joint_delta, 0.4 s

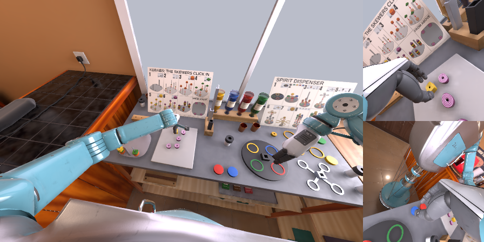R joints 42 59 -35 100 106 -105 -90, 347 -313 202, 0 0 -100, -59 81 0, 10, tips 15 29 124, 16 65 125, 6 44 74. L joints 49 22 -66 84 17 -69 62, 542 110 54, 0 0 -100, -100 -4 0, 37, tips 15 -21 125, 21 -72 126, 4 -73 125. Torso joints 428. Base. Head 9 49. Camera 111 12 622, 65 10 -75, 15 -99 0

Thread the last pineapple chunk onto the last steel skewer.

R500500500500500500500501t499500500i499500500m500500499 L481481497454472531517485t500493500i500510499m500507500 E500500
